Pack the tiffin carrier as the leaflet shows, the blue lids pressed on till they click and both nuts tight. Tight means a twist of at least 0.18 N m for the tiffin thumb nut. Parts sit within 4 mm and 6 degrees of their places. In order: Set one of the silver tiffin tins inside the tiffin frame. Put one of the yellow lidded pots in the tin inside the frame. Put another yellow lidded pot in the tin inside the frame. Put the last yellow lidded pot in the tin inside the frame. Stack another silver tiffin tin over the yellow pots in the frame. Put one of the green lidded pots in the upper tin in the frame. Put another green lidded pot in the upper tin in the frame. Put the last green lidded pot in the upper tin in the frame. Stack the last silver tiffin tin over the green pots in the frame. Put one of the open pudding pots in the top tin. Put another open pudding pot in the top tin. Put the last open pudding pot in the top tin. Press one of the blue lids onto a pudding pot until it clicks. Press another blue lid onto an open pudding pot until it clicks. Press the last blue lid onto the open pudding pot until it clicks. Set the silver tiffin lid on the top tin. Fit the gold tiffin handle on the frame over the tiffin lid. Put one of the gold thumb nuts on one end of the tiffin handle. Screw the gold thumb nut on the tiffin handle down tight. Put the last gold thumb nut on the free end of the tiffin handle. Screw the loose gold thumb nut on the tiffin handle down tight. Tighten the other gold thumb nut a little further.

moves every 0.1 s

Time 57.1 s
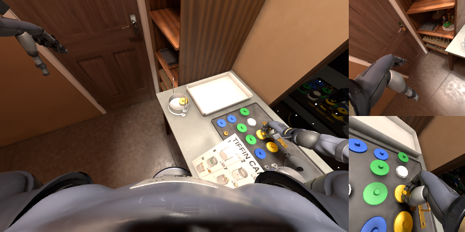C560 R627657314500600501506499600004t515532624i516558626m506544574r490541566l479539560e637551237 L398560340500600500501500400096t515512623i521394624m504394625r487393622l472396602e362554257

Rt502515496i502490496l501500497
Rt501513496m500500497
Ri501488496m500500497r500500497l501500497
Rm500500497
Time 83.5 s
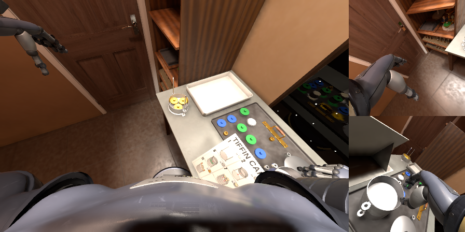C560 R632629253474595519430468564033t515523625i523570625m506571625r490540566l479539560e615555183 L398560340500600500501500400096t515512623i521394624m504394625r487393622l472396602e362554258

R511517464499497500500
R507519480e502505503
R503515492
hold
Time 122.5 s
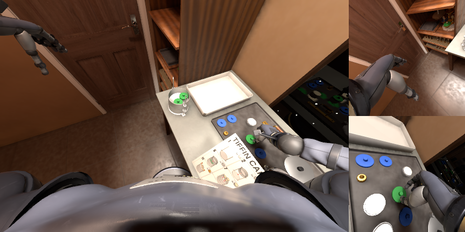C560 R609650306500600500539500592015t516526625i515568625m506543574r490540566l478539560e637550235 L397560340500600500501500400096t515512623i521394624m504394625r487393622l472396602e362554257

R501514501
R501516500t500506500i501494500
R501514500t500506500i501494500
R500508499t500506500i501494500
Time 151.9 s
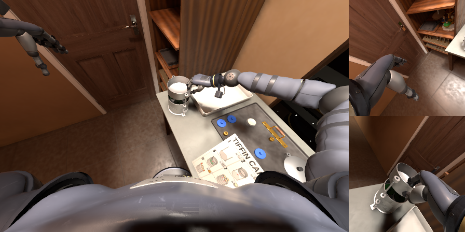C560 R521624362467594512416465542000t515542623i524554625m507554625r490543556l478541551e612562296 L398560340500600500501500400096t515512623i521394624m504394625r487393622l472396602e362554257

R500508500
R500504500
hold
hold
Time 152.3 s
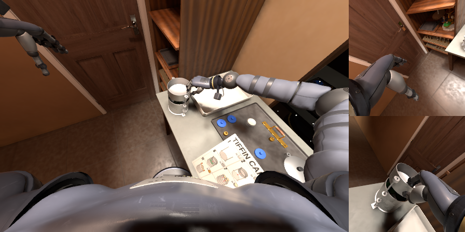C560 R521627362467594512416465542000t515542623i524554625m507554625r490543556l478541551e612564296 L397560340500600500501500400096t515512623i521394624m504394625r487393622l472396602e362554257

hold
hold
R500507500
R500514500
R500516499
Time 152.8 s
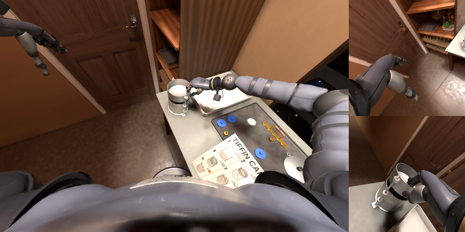C560 R521630362467594512416465543000t515542623i524554625m507554625r490543556l478541551e611566296 L398560340500600500501500400096t515512623i521394624m504394625r487393622l472396602e362554257

R500513500
R500510500
R500507499
R500504499
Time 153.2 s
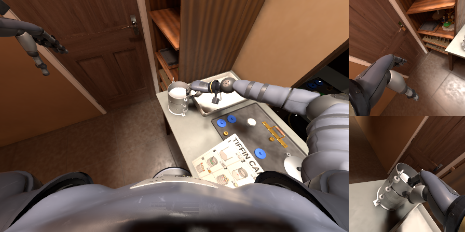C560 R521635362467594512416465543000t515542623i524554625m507554625r490543556l478541551e610570296 L398560340500600500501500400096t515512623i521394624m504394625r487393622l472396602e362554257

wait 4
Rt501519492i497490496m499489495
Rt499500500i500499500m500499500
Rt500499500i500501500m500501500
Rt500498500i500503500m499503500
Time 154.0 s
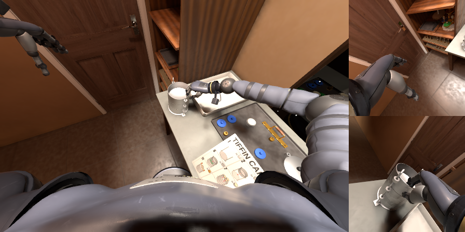C560 R521635362467594513416465542001t515540624i525555626m507555626r490543556l478541551e610571296 L398560340500600500501500400096t515512623i521394624m504394625r487393622l472396602e362554257

Rt500497499i500504499m500504499
Rt500494499i500506499m500507499r500499502l500499501
Rt500493500i500505500m500505500r500497503l501497503
Rr500498506l501498505
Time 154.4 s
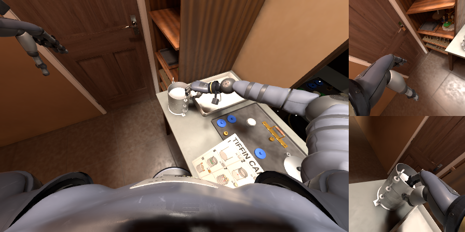C560 R521635362467594513417465542012t515534623i524561625m507562625r490542557l478540552e610571296 L398560340500600500501500400096t515512623i521394624m504394625r487393622l472396602e362554257

Rt500497501r500499504
hold
Rr500500502l500501503
Rr500500502l500500504
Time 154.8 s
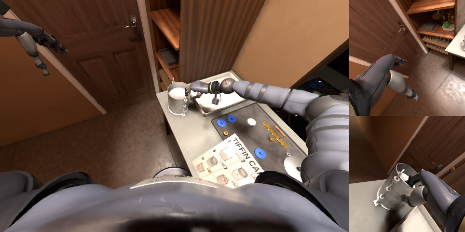C560 R521635362467594513417465542016t515531624i524562625m507562625r490541562l479540557e610571296 L397560340500600500501500400096t515512623i521394624m504394625r487393622l472396602e362554257

Ri499500500r500500502
Rr500500502
R500497500r500500502
R500492500r500500502
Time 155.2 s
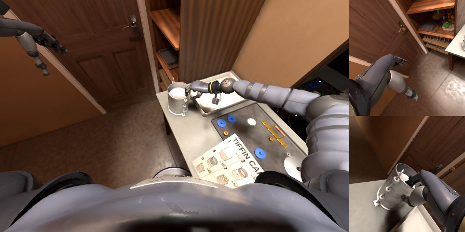C560 R521634362467594513417465543016t515531624i523562625m507562625r490540565l478539560e610570296 L397560340500600500501500400096t515512623i521394624m504394625r487393622l472396602e362554257

R500486500
R500481500e503483503
R500480499e503481503
R500481500e503486501
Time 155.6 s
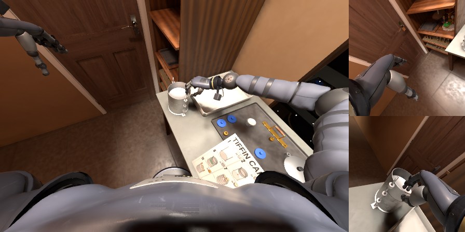C560 R521627362467594513417465542016t515531624i523562625m507562625r490540566l478539560e612564296 L397560340500600500501500400096t515512623i521394624m504394625r487393622l472396602e362554257

R500486500
hold
hold
hold
Rt500499501i501502501
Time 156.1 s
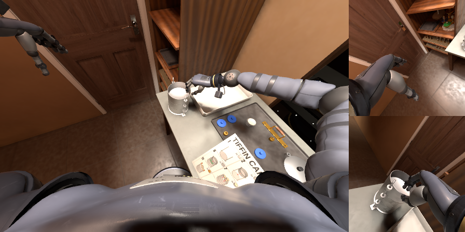C560 R521624362467594513417465543016t515531624i523562625m507562625r490540566l478539560e612562296 L397560340500600500501500400096t515512623i521394624m504394625r487393622l472396602e362554257

Rt500490502i500513503m499493494
Rt500475502i498528502m498481476
Rt500463499i495536498m499480459
Rt500466497i495531496m500490458
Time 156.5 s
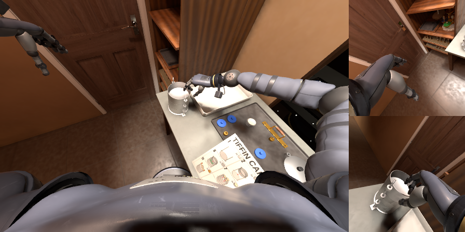C560 R521624362467594513417465542042t515509627i522588628m505544602r490540566l478539560e612562296 L398560340500600500501500400096t515512623i521394624m504394625r487393622l472396602e362554257

Ri494518496m501500474
Ri495507498m501502489
hold
hold
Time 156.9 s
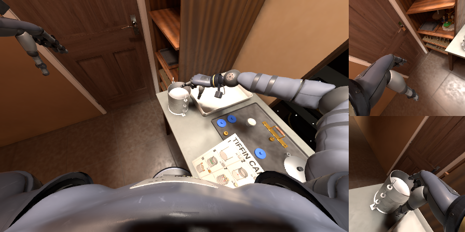C560 R521624362467594513417465542072t515489623i516606624m506544575r490540566l478539560e612562296 L398560340500600500501500400096t515512623i521394624m504394625r487393622l472396602e362554257

Rm500500499e501504498
Re501511496
Re501519493
Re500521493
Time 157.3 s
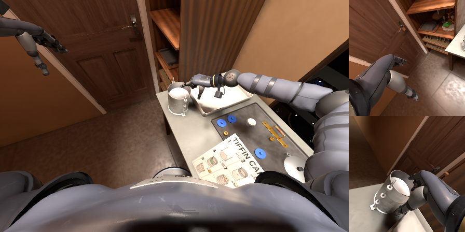C560 R521624362467594513417465542072t515488623i515606624m506544574r490540566l478539560e613567295 L398560340500600500501500400096t515512623i521394624m504394625r487393622l472396602e362554257

Re499524492
Re498525491
R500500499e497525491
Re495525492
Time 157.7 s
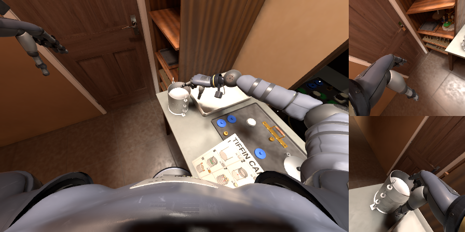C560 R521624362467594512417465542072t515488623i515606624m506544574r490540566l478539560e612577291 L398560340500600500501500400096t515512623i521394624m504394625r487393622l472396602e362554257

Re493526492
Re492526491
R500500500e490526492
Re488527492
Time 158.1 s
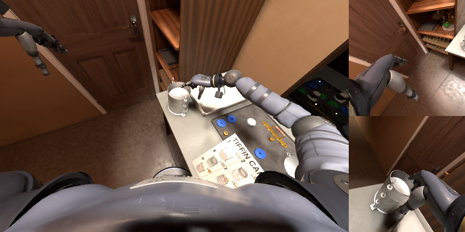C560 R521624362467594513417465542072t515488623i515606624m506544574r490540566l478539560e609588287 L398560340500600500501500400096t515512623i521394624m504394625r487393622l472396602e362554257

Re485528491
R500500500e483527491
Re481527492
Re478527492
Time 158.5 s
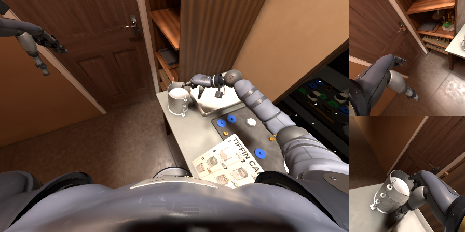C560 R521623362467593513417465542072t515488623i515606624m506544574r490540566l478539560e602600284 L397560340500600500501500400096t515512623i521394624m504394625r487393622l472396602e362554257

R506500498500502499500t500508502i500492502e486520490
R517500495500505498500t500511502i500489502e503508486
R528500492500509497500t500512501i500489501
R536501490501514497500t500509500i500495500
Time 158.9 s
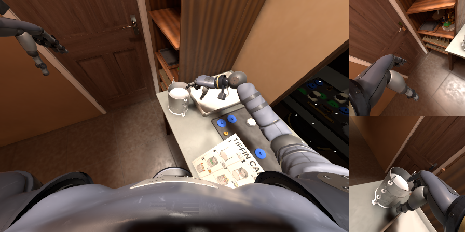C560 R528624360470594515419467548056t515498625i515595626m506544574r490540566l478539560e602604277 L398560340500600500501500400096t515512623i521394624m504394625r487393622l472396602e362554257

R538501490501517496500t500502500i500496500
R536502490500518495500t500500499i500499500
R532502491500518495500t500503500i500495500m500500499l501500499
R530502491499518495500t500501500i500498500m500499500l501500500
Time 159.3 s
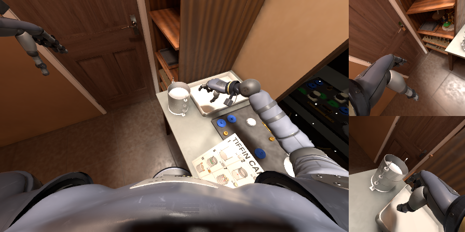C559 R543624357481596522432471568051t515502624i515591626m506544574r490540566l479539560e612602266 L397560340500600500501500400096t515512623i521394624m504394625r487393622l472396602e362554257

R529502492499518495500t500503500i500497500m500499500
R528503492499518495500t500501500i500501500m500500501
R527504492499518496500
R526504492498518496500t500499500i500501500
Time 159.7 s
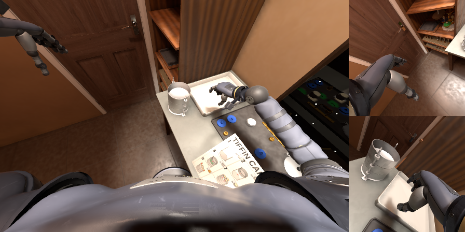C560 R556626353493597524451476584048t515504625i515590626m506543575r490540566l479539560e615602257 L397560340500600500501500400096t515512623i521394624m504394625r487393622l472396602e362554257

R525504493498518495500
R525504493498518495500
R525504493497518496500
R525504494497519496500
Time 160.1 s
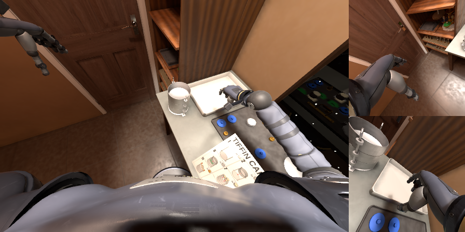C560 R566627350504597522471480594049t515503625i515590626m506543575r490540566l479539560e615603252 L398560340500600500501500400096t515512623i521394624m504394625r487393622l472396602e362554257

R524505494497519496500
R524506493497518496500
R525506493496518496500
R526506493496518497500
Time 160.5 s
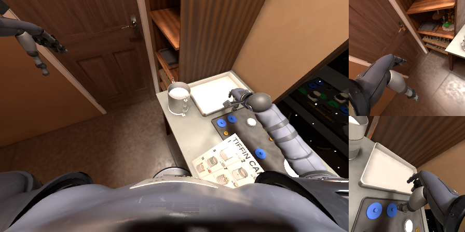C560 R578629347515598514500486599049t515503625i515590626m506543575r490540566l479539560e613606250 L398560340500600500501500400096t515512623i521394624m504394625r487393622l472396602e362554257

R526507493496518497500
R526508493496518497500
R527509493496518497500
R528509493495518498500
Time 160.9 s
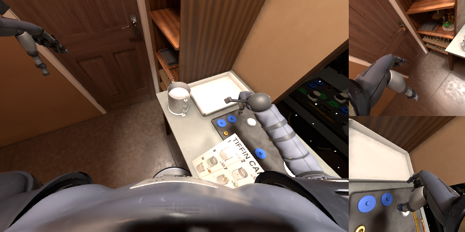C560 R590633344521598504526491596049t515503625i515590626m506543575r490540566l479539560e611608250 L398560340500600500501500400096t515512623i521394624m504394625r487393622l472396602e362554257

R530511493495518498500
R531512492496518498500
R533516490496518499500
R536520490495518499500
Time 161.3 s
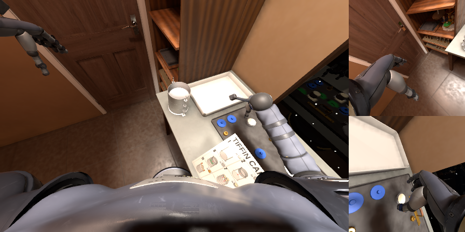C560 R604638340522597491551496586049t515503625i515590626m506543575r490540566l479539560e610609249 L398560340500600500501500400096t515512623i521394624m504394625r487393622l472396602e362554257

R536525490496517499500
R534530491497514499500
R526531492497509499500
R515526495499505499500
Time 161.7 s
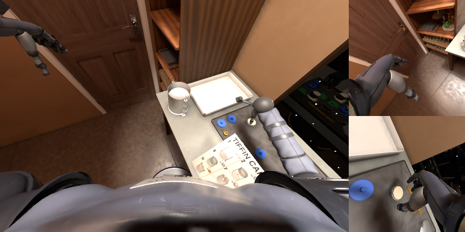C560 R617650336520596481567500574049t515503625i515590626m506543575r490540566l479539560e609610247 L397560340500600500501500400096t515512623i521394624m504394625r487393622l472396602e362554257

R506517498500502500500
R501508499
hold
hold
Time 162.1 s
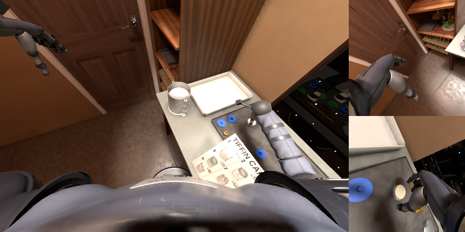C560 R619655335520596481569500573049t515503625i515590626m506543575r490540566l479539560e608611246 L397560340500600500501500400096t515512623i521394624m504394625r487393622l472396602e362554257

hold
hold
R502508501t500504500i500496500
R504517502500500499500
R503519502i500496500
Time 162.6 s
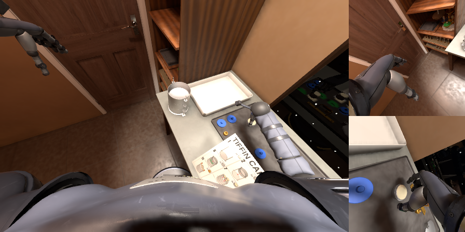C559 R620658336520596481569500573045t516506625i515587626m506543575r490540566l479539560e607612247 L398560340500600500501500400096t515512623i521394624m504394625r487393622l472396602e362554257

R501516501t499504500i500496500
R500509500i500496500
Rt500504500i500495500
Rt500503500i500495500
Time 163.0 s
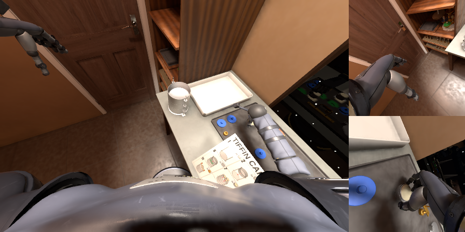C560 R620663336521596481568500573039t515509625i515583626m506543575r490540566l479539560e606613247 L397560340500600500501500400096t515512623i521394624m504394625r487393622l472396602e362554257

Rt500503500i500495500
Rt500503500i500495500
Rt500499500i500495500
Rt500503500i500497500m500500499
Rt501508499i501493499m500500497r500500498l500500498
Rt501513499i501490499r500500497
